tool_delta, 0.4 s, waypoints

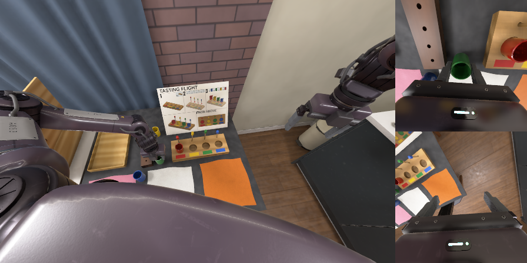R 352 347 234, 0 100 0, 97 0 -25, 110. L -218 692 279, 0 100 1, 99 0 12, 45. Base. Camera 752, 0 84 55, 100 0 0

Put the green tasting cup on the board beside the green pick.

R499500500500500500500 L497528456500500500495 B500500500
